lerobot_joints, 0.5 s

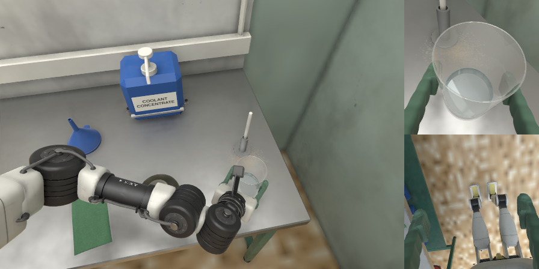R joints 162 -8 -97 87 -78 46 -173, 427 77 398, 0 0 -100, 0 -100 0, 124. L joints 61 49 -47 92 -9 -80 -83, 689 564 60, 53 63 -56, 77 -64 0, 83. Torso joints 466. Camera 501 270 717, 11 59 -80, 98 -19 -1
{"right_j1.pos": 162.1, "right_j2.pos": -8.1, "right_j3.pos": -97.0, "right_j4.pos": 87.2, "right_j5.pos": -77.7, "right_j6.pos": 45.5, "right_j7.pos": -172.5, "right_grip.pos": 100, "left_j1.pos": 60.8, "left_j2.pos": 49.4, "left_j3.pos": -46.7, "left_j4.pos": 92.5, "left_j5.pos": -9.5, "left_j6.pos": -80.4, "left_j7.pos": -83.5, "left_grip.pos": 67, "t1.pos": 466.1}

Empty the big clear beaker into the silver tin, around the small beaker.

{"right_j1.pos": 162.1, "right_j2.pos": -8.1, "right_j3.pos": -97.0, "right_j4.pos": 87.2, "right_j5.pos": -77.7, "right_j6.pos": 45.5, "right_j7.pos": -172.4, "right_grip.pos": 100, "left_j1.pos": 54.0, "left_j2.pos": 49.8, "left_j3.pos": -36.8, "left_j4.pos": 100.8, "left_j5.pos": -10.6, "left_j6.pos": -83.8, "left_j7.pos": -82.0, "left_grip.pos": 65, "t1.pos": 466.1}
